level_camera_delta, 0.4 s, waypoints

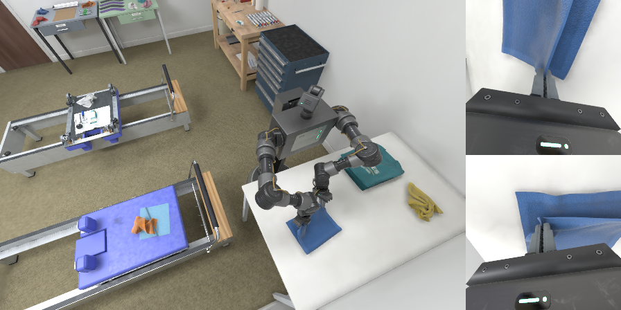R 381 1223 289, 8 99 -15, 75 4 66, 4. L 546 1221 405, 23 87 -44, -46 49 74, 3. Base. Camera 2081, -2 84 54, 100 2 0

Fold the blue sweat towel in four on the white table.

R498510506504505502499 L499511508498501498497 B500500500
